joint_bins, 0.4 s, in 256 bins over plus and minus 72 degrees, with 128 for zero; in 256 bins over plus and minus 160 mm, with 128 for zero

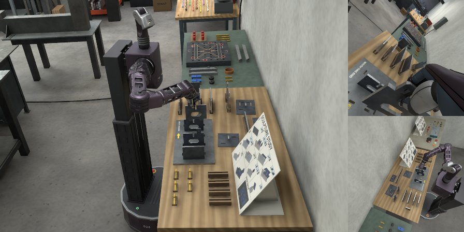R joints 105 76 -111 134 111 -48 -48, 337 -149 238, 12 6 -99, -4 100 5, 0, tips 10 33 104, 21 43 105, 5 46 106, -8 33 51, -17 32 46. Torso joints 770. Base. Camera 691 -1696 1246, -24 80 -56, 97 24 -7

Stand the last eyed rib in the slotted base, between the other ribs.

107 117 116 124 110 147 117 0 128 128 128 128 128 128 128 128 128 128 128 128 128 128 128 128 128 128 128
